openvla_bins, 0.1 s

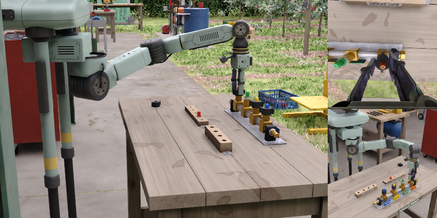R 308 -81 1892, 1 97 26, -19 -25 95, 33. Base. Camera 518, -1 -97 -26

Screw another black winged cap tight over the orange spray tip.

128 128 128 128 128 128 96 128 128 128
